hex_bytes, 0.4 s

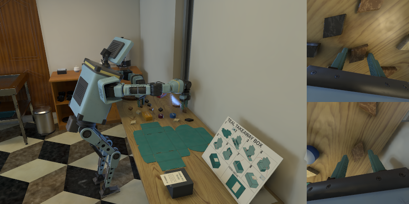R 272 832 1801, -1 100 0, 60 0 80, 52. L -113 859 1907, 0 100 1, -55 1 -83, 52. Base. Camera 880, 0 40 92, 100 0 0

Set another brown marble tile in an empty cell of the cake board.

80080080080080080087F800800800800800800F80800800800
